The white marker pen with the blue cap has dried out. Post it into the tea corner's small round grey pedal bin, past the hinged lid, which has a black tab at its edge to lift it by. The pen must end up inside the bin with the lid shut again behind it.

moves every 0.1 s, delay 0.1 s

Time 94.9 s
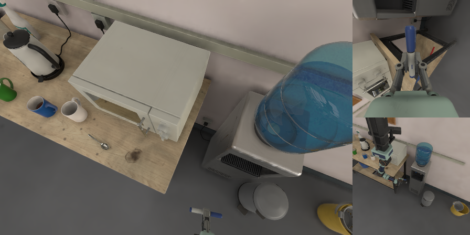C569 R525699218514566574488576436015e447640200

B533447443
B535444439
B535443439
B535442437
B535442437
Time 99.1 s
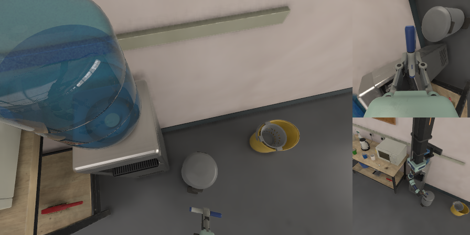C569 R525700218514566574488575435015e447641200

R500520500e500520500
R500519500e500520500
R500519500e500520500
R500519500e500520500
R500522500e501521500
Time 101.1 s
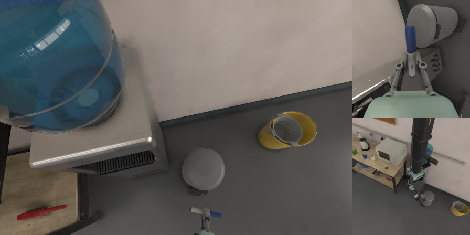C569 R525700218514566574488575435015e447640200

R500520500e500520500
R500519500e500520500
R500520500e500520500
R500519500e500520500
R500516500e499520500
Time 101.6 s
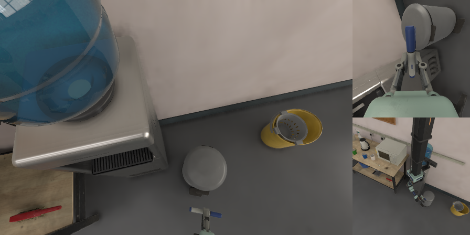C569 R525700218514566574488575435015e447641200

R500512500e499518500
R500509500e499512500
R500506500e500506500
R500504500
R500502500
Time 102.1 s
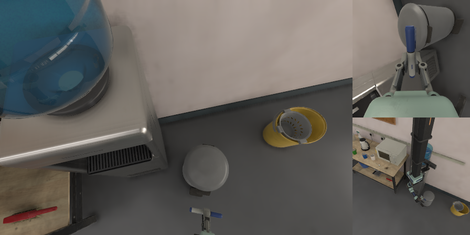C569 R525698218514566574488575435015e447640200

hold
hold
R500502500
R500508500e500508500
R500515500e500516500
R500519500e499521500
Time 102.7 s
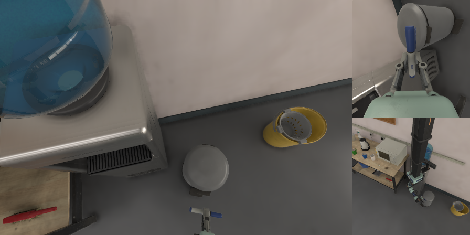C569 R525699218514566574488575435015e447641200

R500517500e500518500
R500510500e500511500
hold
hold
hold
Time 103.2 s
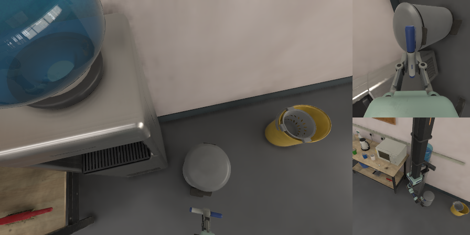C569 R525698218514566574488575435015e447640200

hold
R501509501499500500500
R502519503
R503530504498500500500
R503539505496500501500
R503545506495500501500
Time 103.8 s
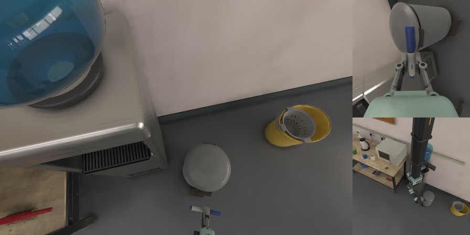C569 R526708220514567573488574434015e450642197

R504547506495500501500
R504546506495500500500
R504545507495500500500
R503540508495500501500
R504532510496501501500
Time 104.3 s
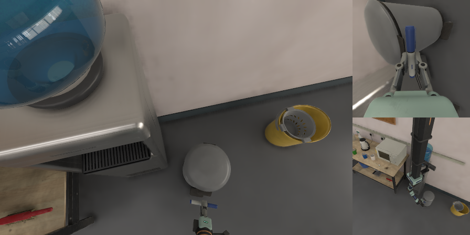C569 R528734224512573568487569428015e461645190

R504520513496500500500
R502512516497500500500
R502506513498500500500
R501503508
R501501504
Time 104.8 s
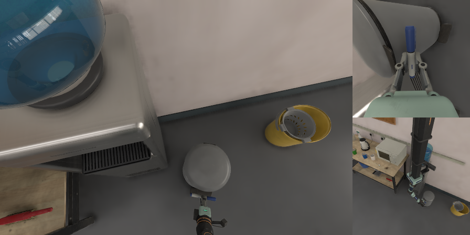C569 R530742231512577563487564425015e467646187

hold
hold
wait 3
R499500500
hold
hold
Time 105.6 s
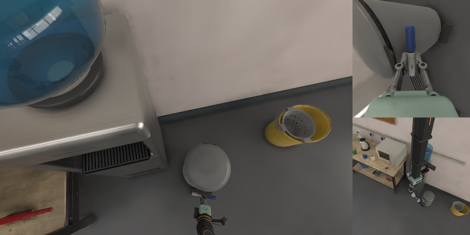C569 R529742231512576563487565425015e467646187

hold
R500491500
R500482501
R500473502504500500500
R501466505509500499500
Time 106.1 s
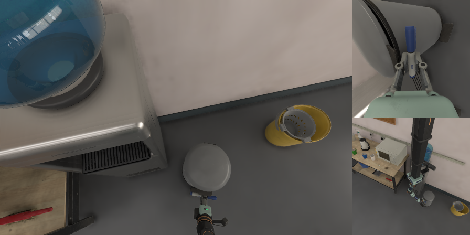C569 R529735232512575565487566426015e462645187

R501464509513500498500
R502467511516500497500
R503468514518500496500
R503469516518500497500
R503472517518500497500
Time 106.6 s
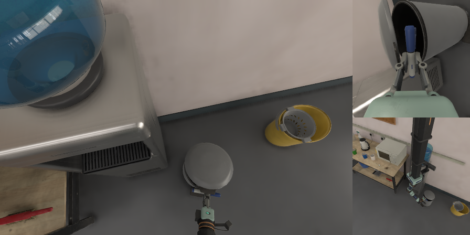C569 R531717238515554583490584447015e457644189

R503476518516500497500
R503482516513500498500
R502487513511499498500
R502491509508499498500
R501494506505500499500
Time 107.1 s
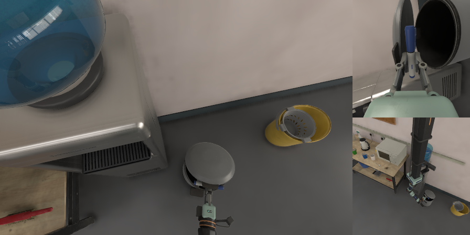C569 R532707245517533593495595468015e459645188

hold
R500500501
R500500501
hold
R500501502
R501504509
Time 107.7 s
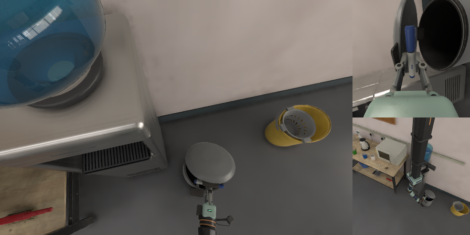C569 R532707246517531594495595469015e460645188

R503507518501500500500
R505512525
R506515528
R505518527498500500500
R504519522495500501500
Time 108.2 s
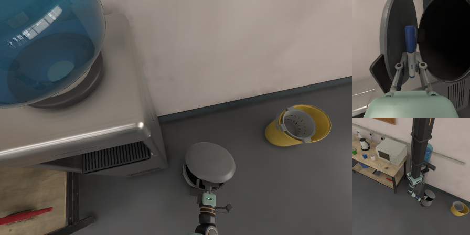C569 R534714258517531594495595470015e469646186

R501517510491500502500
R499512496487500502500
R497511488485500502500
R498511486484500503500
R498511486484500503500
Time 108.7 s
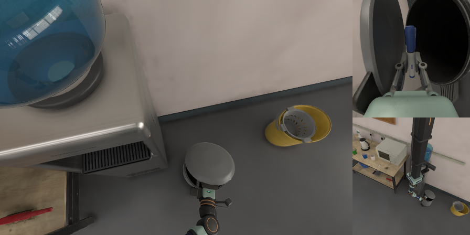C569 R534722257515552584491585449015e468646184

R499510487485500502500
R499508488487500502500
R499507490489500502500
R499505494493500501500
R499503497496500500525
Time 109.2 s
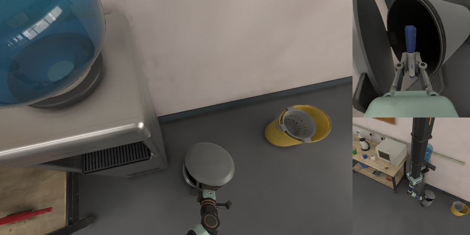C569 R533726251513569571488572432015e466646183

R499502499
R499501500499500500500
hold
hold
hold
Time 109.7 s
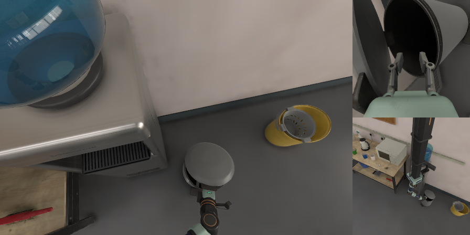C569 R533726251513571570488571430040e466646183

hold
hold
hold
hold
R500500501
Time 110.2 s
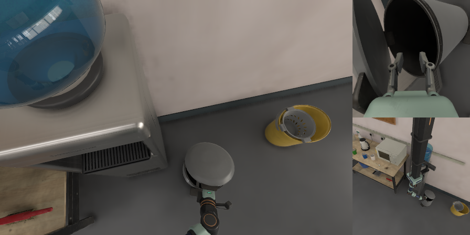C569 R533726251513571570488571430040e466646183

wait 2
R499495494501500500500
R497489487503500500500
R496485481504500499500
R496484479504500499500
R496483479505500499500
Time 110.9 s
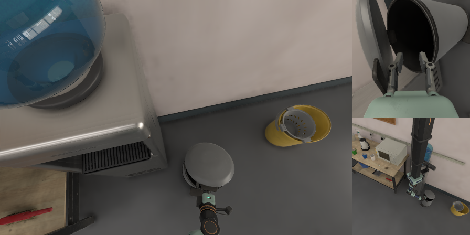C569 R532721245513567573488574434040e459644184

R497486478505500499500
R496501479505500499500
R497516481505500499500
R498526485504500500500
R499530489503500500500
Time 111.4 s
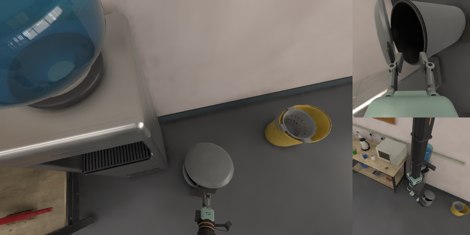C569 R530722234515559579490580441040e459645190

R499530492502500500500
R499528493
R499523495
R499519497
R500515499
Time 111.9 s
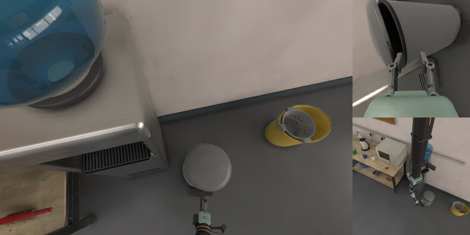C569 R529737230515557581490582444040e471646190

R500513499
R500511500
R500508500
R500504500
hold
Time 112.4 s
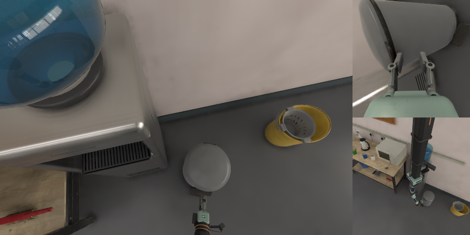C569 R529742230515557581490582444040e477647189

hold
hold
hold
R498501492
R497501483499500500500
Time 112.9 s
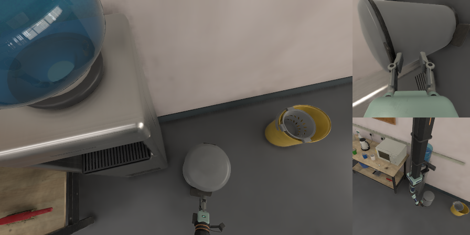C569 R529743228515558580490582443040e476647189

R496499477
R495495474498500500514
R495486473497500501500
R495476474497500501527
R496471477497500501500
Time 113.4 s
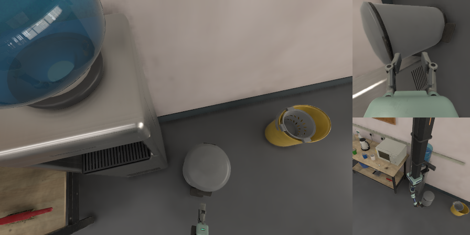C569 R526737214515561578489579440062e470646193

R497471479497499501515
R498475483498499500500
R498479486498500500507
R498485491
R499491495
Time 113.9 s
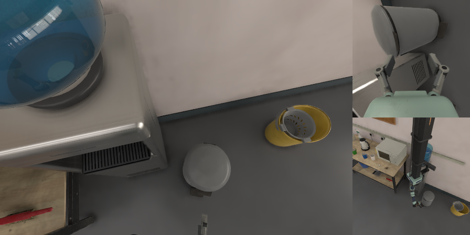C569 R524724206514564575489577437080e464645199

R501496497
hold
hold
hold
hold
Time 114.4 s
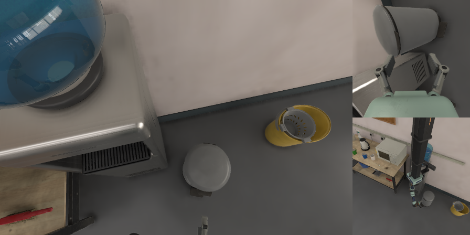C569 R525723205514564575489577437080e464645199

hold
hold
hold
hold
hold
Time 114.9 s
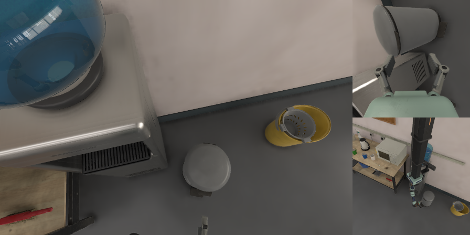C569 R525723205514564575489577437080e464645199

done
